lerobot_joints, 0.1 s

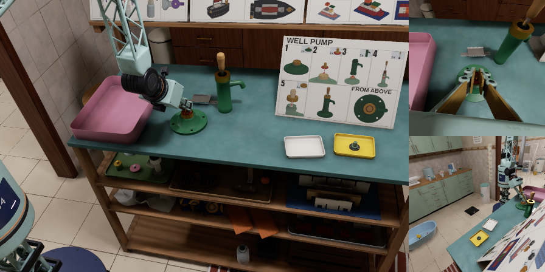R joints -36 53 127 136 39 1, 551 560 86, 12 63 -77, 98 -19 0, 11. Torso joints 279. Base. Camera 981 -469 935, -25 69 -67, 96 25 -11
{"j1.pos": -35.9, "j2.pos": 52.5, "j3.pos": 126.9, "j4.pos": 136.3, "j5.pos": 39.2, "j6.pos": 0.7, "grip.pos": 6, "t1.pos": 279.0, "forward.pos": 0.0, "left.pos": 0.0, "turn_left.pos": 0.0}

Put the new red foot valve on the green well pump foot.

{"j1.pos": -35.9, "j2.pos": 52.5, "j3.pos": 126.9, "j4.pos": 136.4, "j5.pos": 39.2, "j6.pos": 0.6, "grip.pos": 21, "t1.pos": 279.0, "forward.pos": -0.1, "left.pos": 0.0, "turn_left.pos": 0.0}
